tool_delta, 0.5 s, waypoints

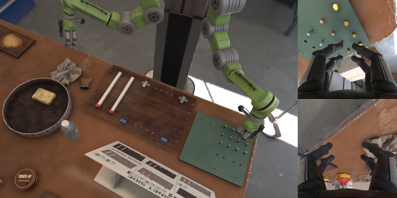R -446 968 942, -30 94 -16, 50 1 -87, 72, tips 18 -44 146, 18 44 146, -18 44 146, -18 -44 146. L 484 983 371, 8 98 -16, 88 1 48, 20, tips 18 18 147, 18 -18 147, -18 -19 147, -18 18 146. Base. Camera 1064, 2 87 50, 100 -3 0

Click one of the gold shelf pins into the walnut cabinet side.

R500499501500500500501t500500500i500500500m500500500r500500500 L481545515496501486501t500501499i500500500m500499500r500501500 B500500500
